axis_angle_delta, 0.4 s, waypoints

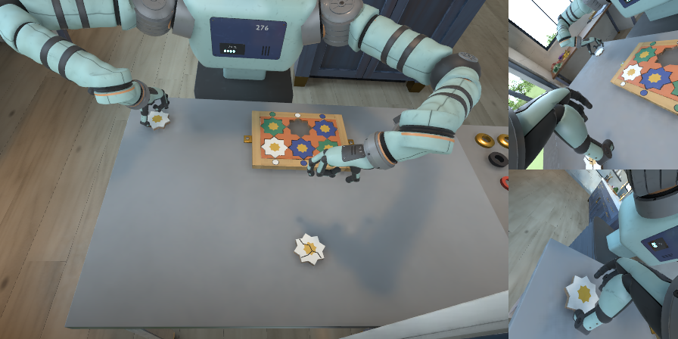R 271 -236 882, 0 0 -100, -87 50 0, 43, tips 13 1 99, 12 77 100, 6 36 62. L 517 171 982, 0 0 -100, 17 99 0, 43, tips 13 -1 99, 13 -77 100, 5 -37 62. Base. Camera 843 -25 1482, -56 7 -83, 1 100 7

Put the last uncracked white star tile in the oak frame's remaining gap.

right position: 0.1 -0.1 -1.2; gripper: 4.3; thumb: 0.0 0.1 -0.1; index: 0.0 -0.1 -0.1; middle: 0.0 0.0 0.0
left rotation: -1.00 0.05 -0.08 0.1; gripper: 4.3; thumb: 0.0 -0.1 0.1; index: 0.0 0.0 0.0; middle: 0.0 0.0 0.0
base: 0.0 0.0 0.0
